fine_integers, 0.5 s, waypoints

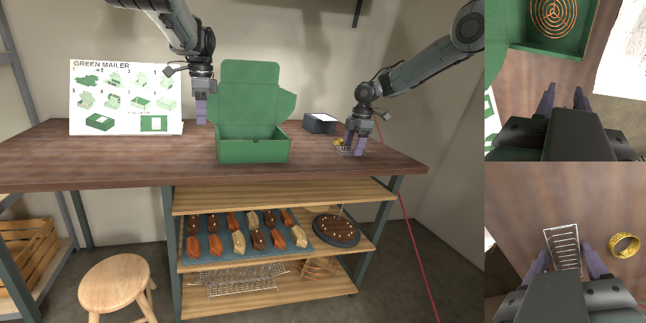R 290 -355 23, -1 0 -100, 100 -4 -1, 64. L 251 208 142, 0 0 -100, -100 -1 0, 36. Base. Camera -452 206 336, 89 -17 -43, -16 -99 6
29013,-35518,2275,-22589,-21763,75,6444,25134,20793,14200,-22277,22137,-25,3580,0,0,0

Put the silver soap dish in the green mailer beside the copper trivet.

29137,-34611,5576,-23013,-21315,73,4673,25131,20787,14204,-22278,22137,-26,3580,-2,6,-1
